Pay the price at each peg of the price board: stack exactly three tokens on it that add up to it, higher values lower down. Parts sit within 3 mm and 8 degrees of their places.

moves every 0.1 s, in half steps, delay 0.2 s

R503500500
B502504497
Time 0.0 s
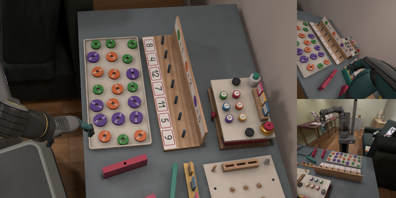C559 R464737361500600500593500537081t513490603i518589604m503590605e368684376

B507513488
B513526476
B520539464
B526549455
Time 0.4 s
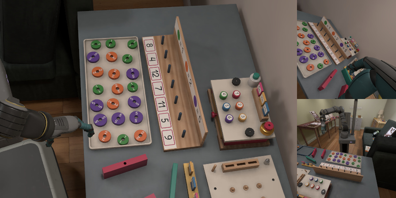C559 R464737363500600500594500534081t513490603i518589604m503590605e368684381

B529555450
B530557448
B529555449
R500500500 B527550453
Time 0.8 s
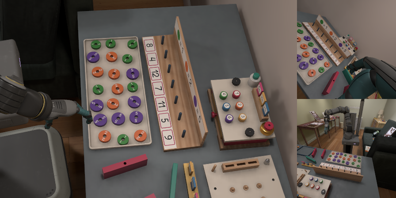C559 R462737375500600500598500521081t513490603i518589604m503590605e369684405

B522541461
B516530472
B508516485
hold
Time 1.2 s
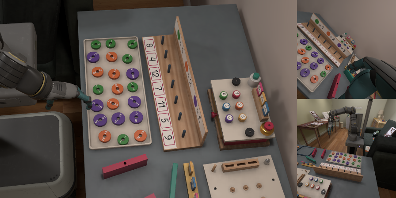C559 R462737386500600500600500509081t513490603i518589604m503590605e373684425

hold
hold
hold
hold
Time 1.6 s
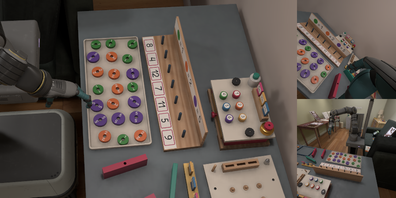C559 R461737385500600500600500509081t513490603i518589604m503590605e373684426

hold
R503504500
R510520507500506500500t500506501i500494501m500494500
R515544516500512500500t500511501i500489501m500488500
R524570526500522500500t500511501i500487501m500488500
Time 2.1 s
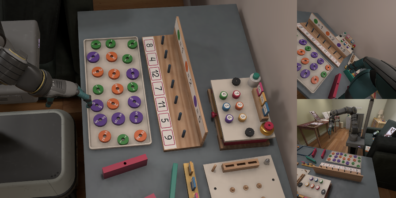C559 R462738386500600500600500508080t513493604i518585605m503586605e373684426

R531592534500528500500t500512500i500489500m500488500
R537608540500534500500t500504500i500499500m500499500
R541620544500538500500t500514500i500492500m500496500
R543628547500542500500t500503500i500497500m500496500
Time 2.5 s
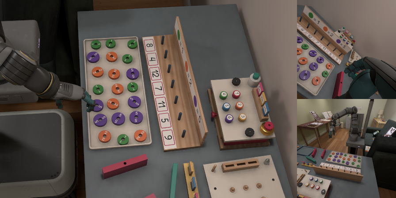C559 R466751390500600500600500495057t513504605i518574606m503575605e377682429

R542630548500542500500t500509500i500495500
R532606538500534500500t500497500i500501500m500498500
R521578529500526500500
R515554519500518500500
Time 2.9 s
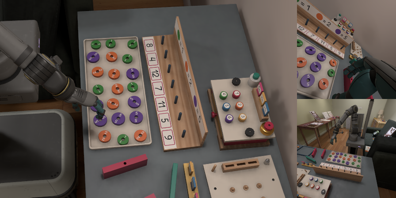C559 R473771398500600501596500473047t513511605i518570606m503571605e391678432

R513546518500516500500
R515544516500514500500
R515542516500514500500
R513542518497514500500
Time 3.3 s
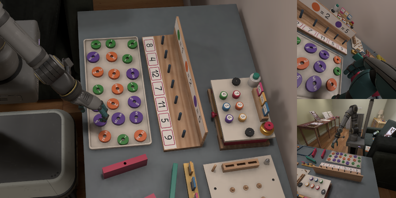C559 R475780401500600501593500463051t513508605i518571606m503571605e399678432

R512544519497514500500
R512546519499514501500
R510548520500514500500e537514463
R509552522500516500500e535520446
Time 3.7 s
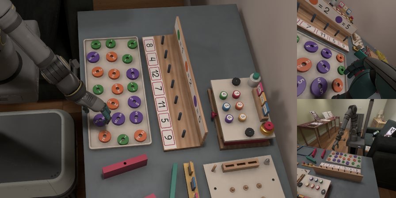C559 R477787404500600500589500455051t513507605i518571606m503571605e406679431

R507558526500518500500e534530431
R506552524499516501500e531530436
Re520522457
R501514507
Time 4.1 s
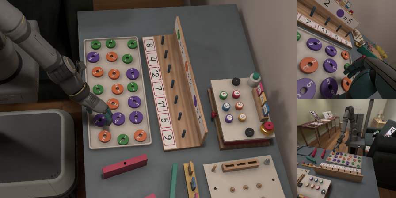C559 R478795408500600500585500448051t513507605i518571606m503571605e412683421

hold
hold
hold
R500516500
R500530500t500501500i500499500m500497500e508528449
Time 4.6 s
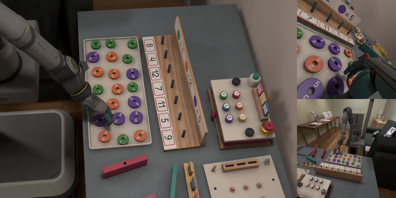C559 R478797408500600500584500446051t513507605i518571606m503571605e413684419

R501534499t500507500i500493500m500491500e509534442
R501528499t500511500i500489500m500488500e506530451
R503516500t500510500i500490500m500495500e503520470
Rt500499500i500499500e498512480
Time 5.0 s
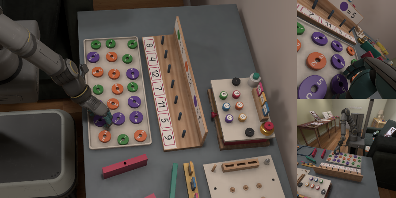C559 R478802408500600500584500446040t513512605i518565606m503564606e414688411

Rt500504499i500498499m500499499
R500498500t501509499i500496499m500497499e493504490
R501476501t501512498i500494499
R505450506m500497499
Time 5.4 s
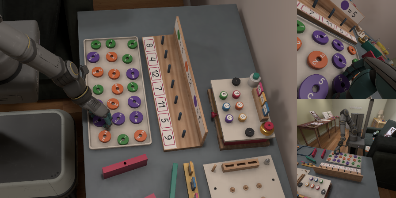C559 R478802408500600500584500446039t513512605i518564605m503563605e414690409

R516430520t501512498i499492499m500494499
R531426542
R547432568500502500500
R561442590500504500500
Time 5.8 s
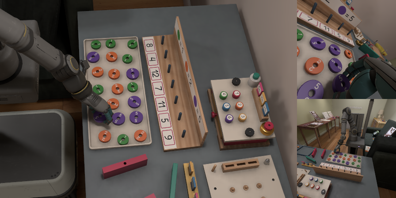C559 R480793411500600500584500446037t513513605i518563606m503563605e411683420

R572454608
R579466618503506500500
R581476624503506500500e569528483
R581484627503506500500e587540482
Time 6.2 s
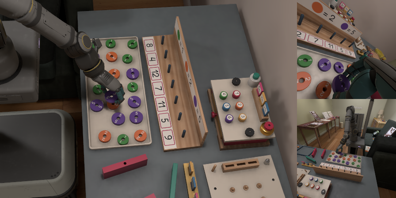C559 R491785426500600499583499444037t513513605i517563606m503563605e415681427

R581492627500506500500e599550493
R581500627500508500500t499511499
R583504625500508500500e614578506
R583508625500508500500e617594512
